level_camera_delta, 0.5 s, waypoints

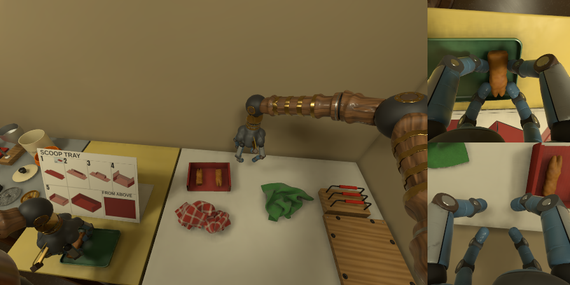R 162 729 624, 0 100 0, -71 0 71, 63, tips 0 -41 179, 41 0 179, 0 42 179, -40 0 178. L -537 836 257, -8 100 0, -74 -6 -67, 45, tips 0 32 179, 33 -2 178, 1 -32 178, -30 1 178. Base. Camera 866, 0 72 69, 100 0 0

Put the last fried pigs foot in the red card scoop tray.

R500500500500500500501t500500500i500500500m500500500r500500500 L501458500500500500485t500492497i489503495m499512495r511497495 B500500500
